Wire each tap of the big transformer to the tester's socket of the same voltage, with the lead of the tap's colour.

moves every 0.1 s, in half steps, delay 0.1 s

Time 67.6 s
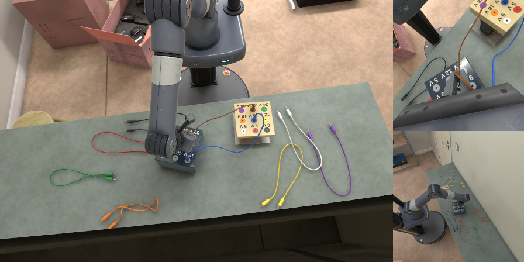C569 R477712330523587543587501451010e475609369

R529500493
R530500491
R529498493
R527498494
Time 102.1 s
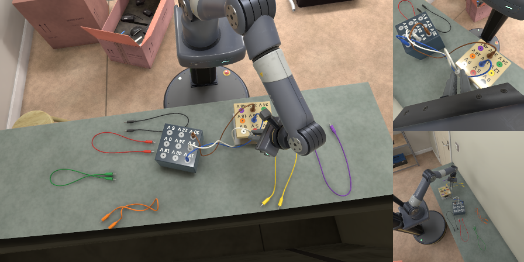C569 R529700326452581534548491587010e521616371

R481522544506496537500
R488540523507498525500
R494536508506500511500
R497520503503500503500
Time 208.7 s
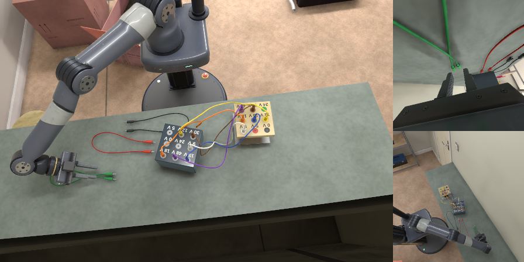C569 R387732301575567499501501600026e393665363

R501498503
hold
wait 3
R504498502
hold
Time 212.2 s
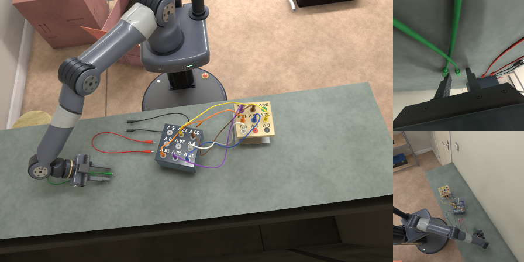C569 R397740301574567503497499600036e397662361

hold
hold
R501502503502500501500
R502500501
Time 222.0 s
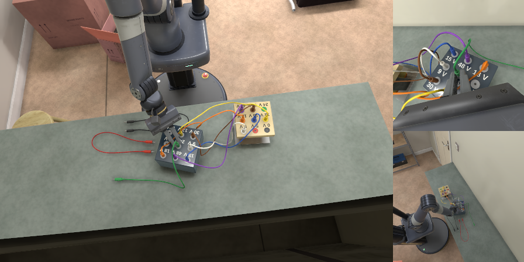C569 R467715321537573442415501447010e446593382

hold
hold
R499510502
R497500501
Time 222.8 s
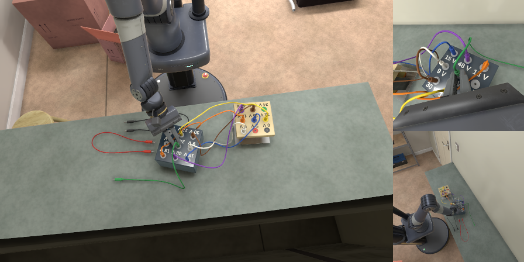C569 R467715321537574444416501446009e447593382

hold
hold
R499500502
R498498504
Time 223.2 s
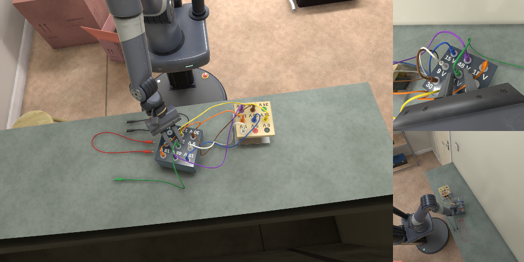C569 R466715321537574444416501446026e446592383

R493482510497500501500
R486460518495500502500
R473432523490492502500
R461412520487482505500
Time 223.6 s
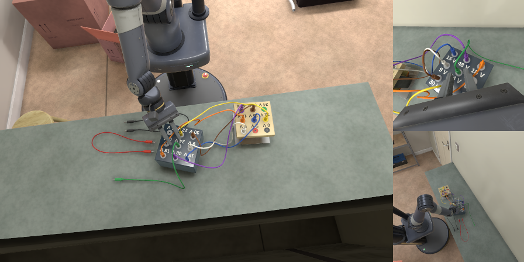C569 R464709324536573442416499446026e446589387

R451400499486474513500
R443400476485470520500
R426422455492470529500
R409446444501474538500
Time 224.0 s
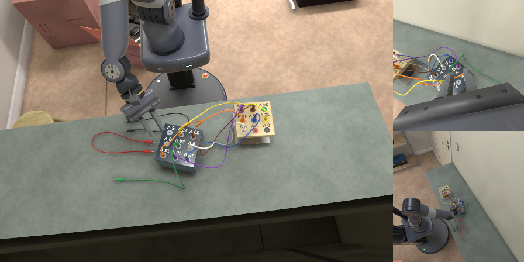C569 R453688322540571442429484431026e443581406

R398474437511476541500
R399498440516478544500
R411524445522482546500
R424544453526484546500
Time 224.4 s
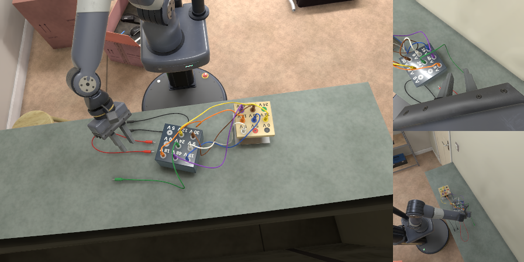C569 R431684309524586455451471418026e439583401

R443560465529486545500
R456572475529486545500
R470576483530486543500
R479576489529484545500
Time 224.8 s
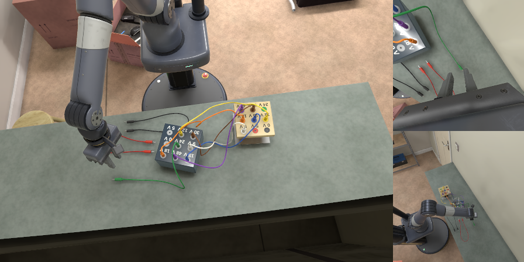C569 R419697301497597477469477408026e437592385

R482578490526484546500
R486574492524484545500
R485574494524484547500
R487572495519482547500
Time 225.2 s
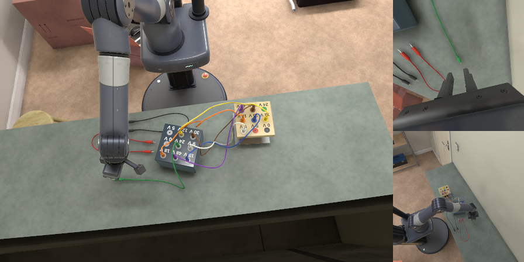C569 R415714299465594495486489402026e441605369

R488572493515482546500
R490566493511484540500
R494554499509490525500
R497540501506494511500
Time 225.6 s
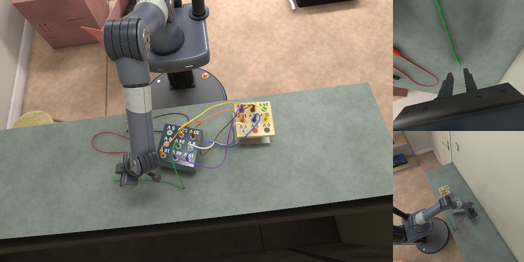C569 R412729297438579499500498400026e448620356

R497522501
R499506502
hold
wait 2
R485506500500502500500
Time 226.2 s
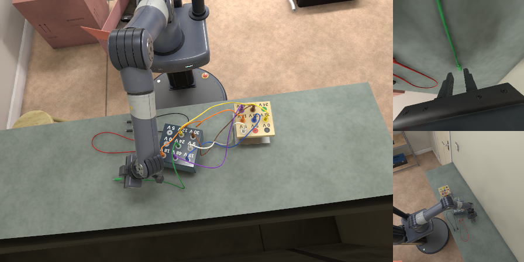C569 R412733297436577499502500400026e449625353

R472514499500504500500
R470524500500504500500
R476528501499502502500
R487524501499502502500
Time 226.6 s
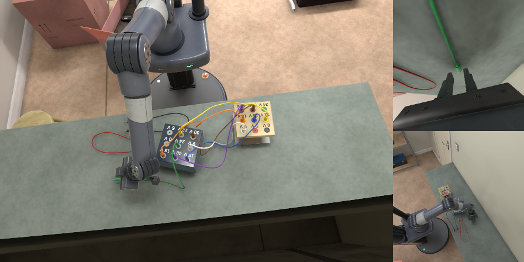C569 R408736296436577501500500400026e447629352

R496516500
R499510502
hold
hold
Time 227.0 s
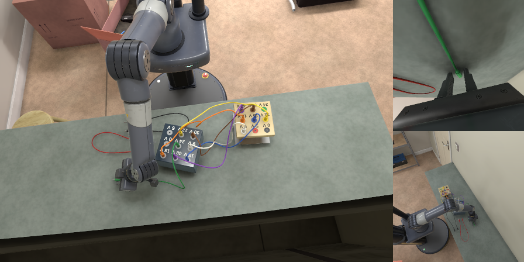C569 R406740296435576501499500400026e446632350

R499502502500500500474
hold
hold
hold
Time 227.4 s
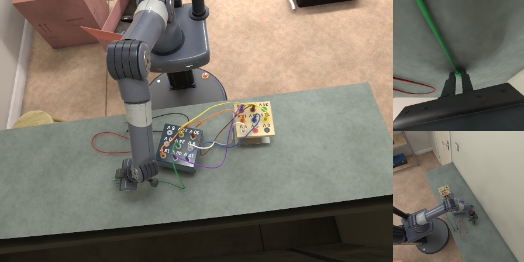C569 R406740296435576501499500400012e446632350

hold
hold
R501480503
R503456503497504497500
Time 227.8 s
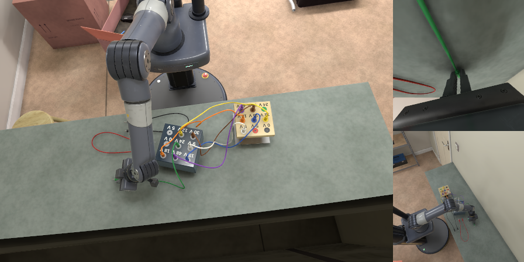C569 R406740296435576501499500400010e446632350

R511426505489514495500
R518408508483524495500
R527390507477532492500
R531384509475536492500
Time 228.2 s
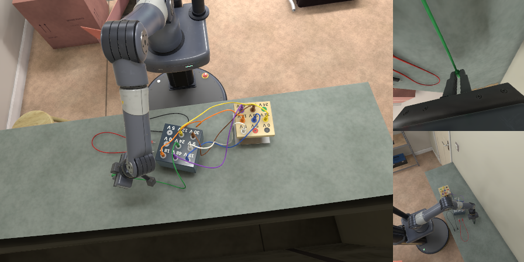C569 R408726297438578501489493401010e447621356

R531384509475538492500
R532382507473538491500
R534382508473538491500
R535384510473538491500
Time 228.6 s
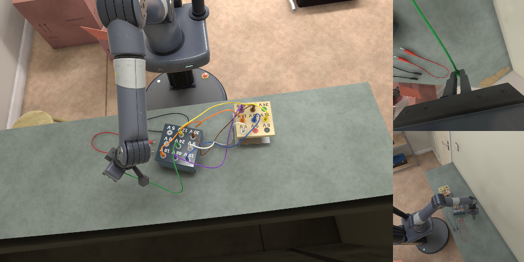C569 R416697298444583502458473414010e449606367

R537382509473538493500
R541384511473538493500
R544386514473538491500
R548388516473538491500
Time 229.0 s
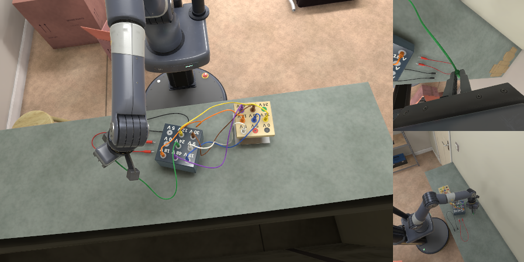C569 R425672301449586499433460437010e452595379

R551392517473538491500
R558394518473538491500
R563396520473538491500
R567400522473538491500
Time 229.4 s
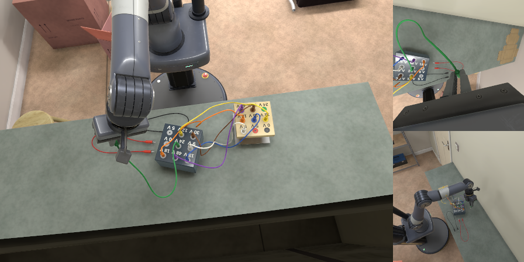C569 R438648304455589495416456468010e454588389

R572408526473538491500
R575412528473538491500
R582418533473538491500
R587428535473536491500
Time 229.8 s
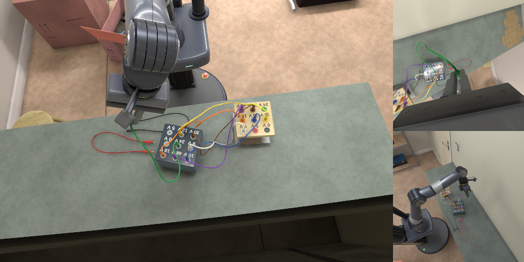C569 R454628310458590489409458503010e458585397

R595440538473536491500
R601454543473538491500
R606474547473538491500
R600490547475534492500
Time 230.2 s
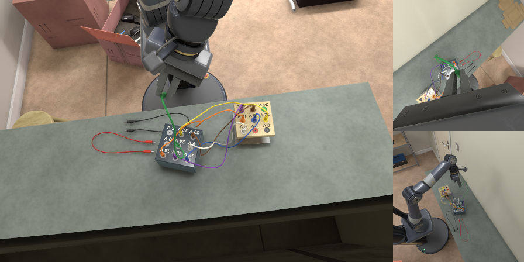C569 R476616318460590482413468536010e464583402

R559498529485522494500
R519500510
hold
R496500500
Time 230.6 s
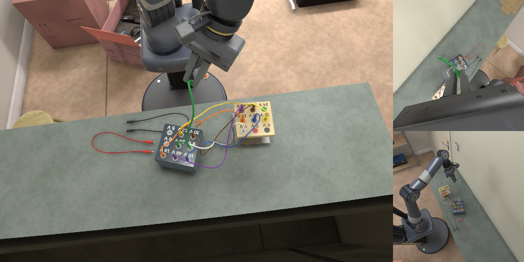C569 R487616324460589479417475550010e468583405

hold
hold
R495500502
hold
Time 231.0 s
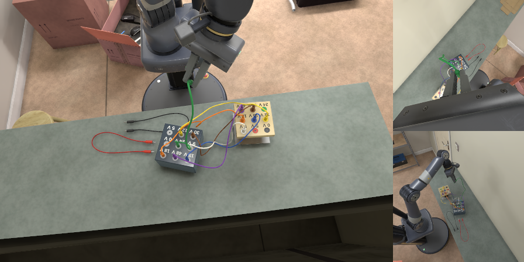C569 R487616323460589479417475550010e468583405

hold
hold
R543514522488516497500
R585532545477532492500
R601546554473536491500
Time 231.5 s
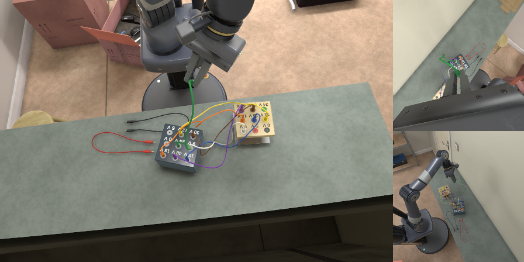C569 R490617325460589478420477555010e468583406

R595556551473536491500
R588564548475536492500
R583570546478532491500
R577578544481524494500
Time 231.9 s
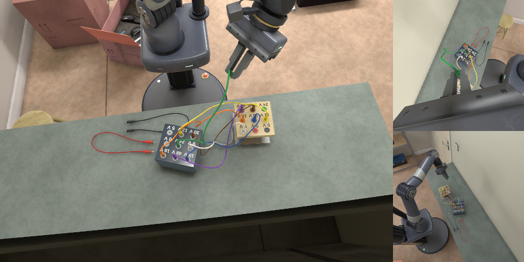C569 R511629336457586472437494578010e475583410

R571584543487516501500
R564592538491508507500
R558596533493502510500
R548602529494500515500
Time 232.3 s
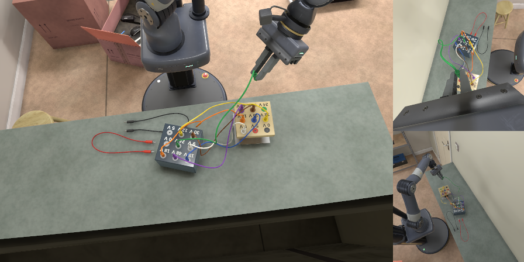C569 R528648345452582467448504585010e486587410

R543606527493500517500
R538610523493500517500
R533610520494500515500
R531612520494500515500
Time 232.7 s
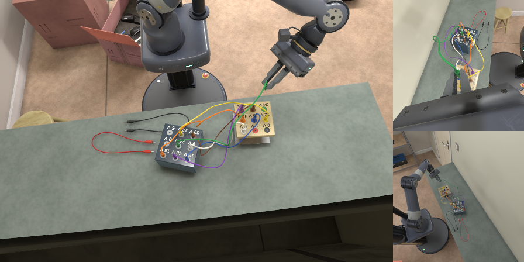C569 R538671351443573463448502585010e502597407

R527608518495500513500
R521604513496500509500
R513594510498500506500
R506568507
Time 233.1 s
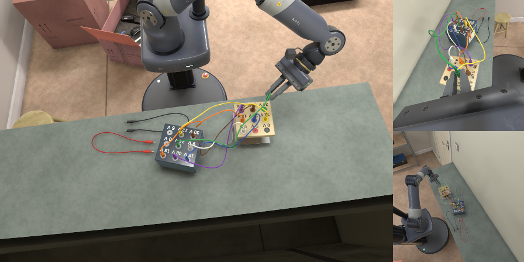C569 R544695354435565461448500585010e517612405

R499542502
R498520499
hold
R497498501
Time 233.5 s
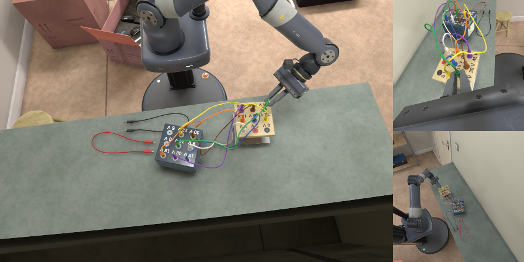C569 R545706355435565460448500585010e521619404

hold
R497498501
hold
hold
R497508503497500501500
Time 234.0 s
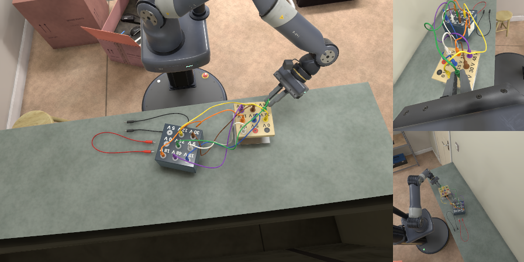C569 R545706355435565460448500585010e521618404

R494518504
R495520502497500501500
R495516502
R497514501
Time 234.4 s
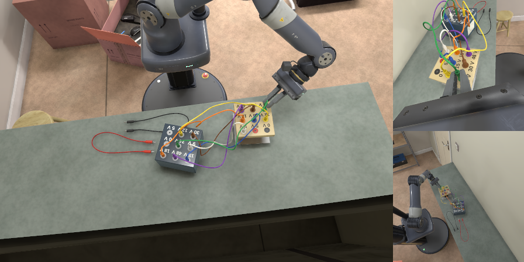C569 R545710355434563459448501585010e522620404

R497512501
R497510501
R497510501
hold
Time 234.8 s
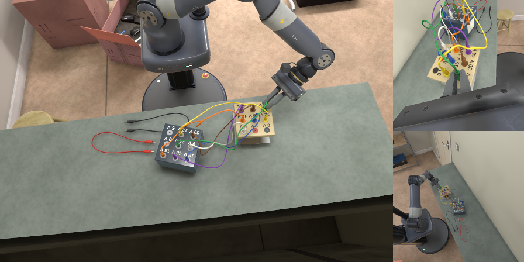C569 R545712355434563459448501585010e523622404

hold
hold
R496510500
R496518500
R497522501
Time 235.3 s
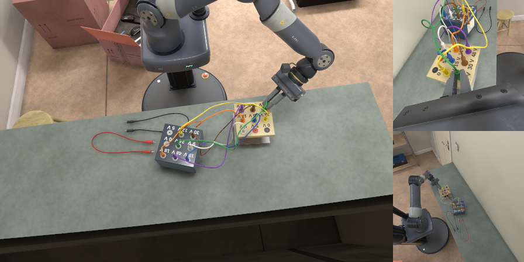C569 R545713355434563459448501585010e523622404

R497526501
hold
hold
R496518498
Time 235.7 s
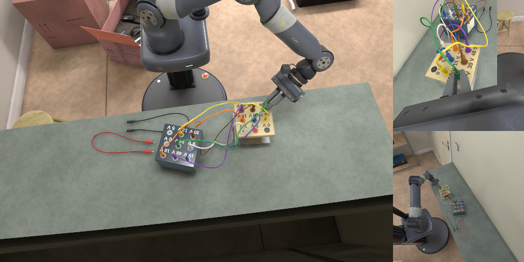C569 R545714355433562458448501585010e524624404

hold
R496516500
R496508500
R496498500
hold
R497496501
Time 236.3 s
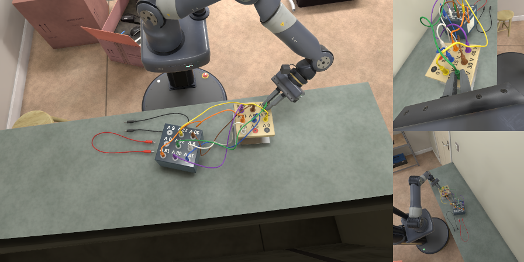C569 R545714355434563459448501585010e524623404

hold
hold
R497496501500500500516
hold
hold
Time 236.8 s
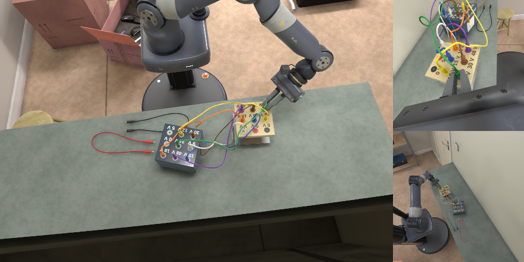C569 R545714355435564459448501585016e523623403

hold
R505492504
R515478511501502498500
R517456516501502492500
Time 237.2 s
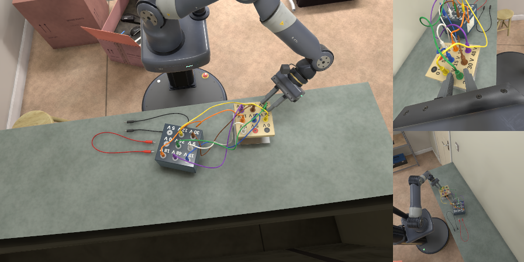C569 R545713355434564459448501585026e524623404

R507432518504504480500
R477426512507506473500
R439432496510508467500
R409446483509510463500
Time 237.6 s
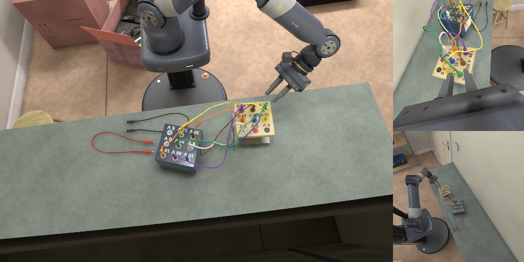C569 R546701359442573463450505587026e516610407

R396458480510510461500
R393470481509508463500
R393478481509508463500
R394482479509508463500
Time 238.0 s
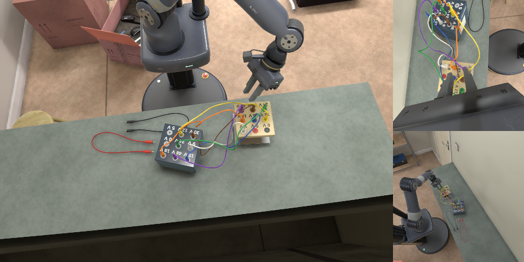C569 R524692355464589472459511590026e489589408

R392486478509508465500
R388490476509508465500
R388492478509510463500
R388494478509510465500
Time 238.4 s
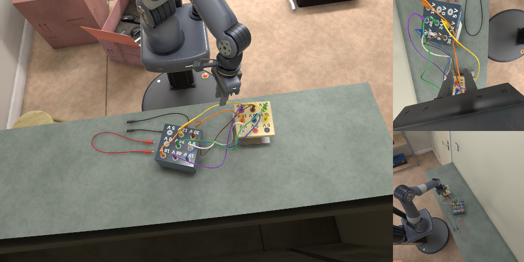C569 R501689350489598481468515594026e466580413

R388498476509508465500
R388502476509508465500
R389508479509508465500
R391516480509508465500
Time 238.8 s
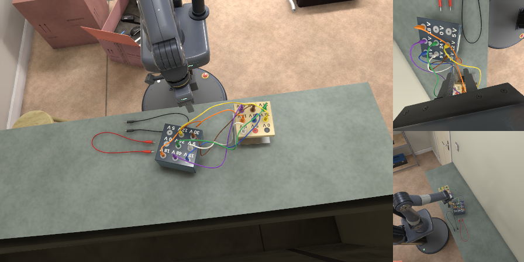C569 R477689345517598488480516597026e454578416

R390526477509508465500
R394536479509508465500
R398548480509508465500
R409560483509506465500
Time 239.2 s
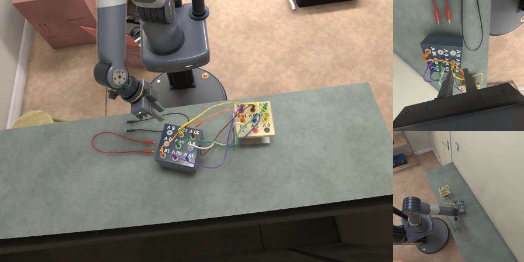C569 R453694340543590492491513599026e442582403

R419572485509508465500
R427582487510508465500
R433590489511508463500
R443588491508508466500
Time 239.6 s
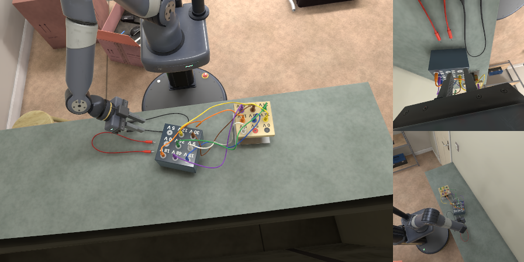C569 R435709336566575495500508600026e421598383

R455582494505508472500
R471568496504504480500
R486550498
R496530500501502498500
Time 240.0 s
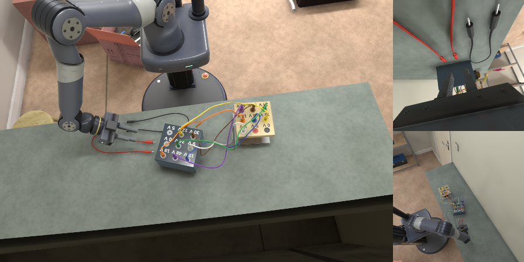C569 R425727334581558495505502600026e403620372

R500512500
hold
hold
hold
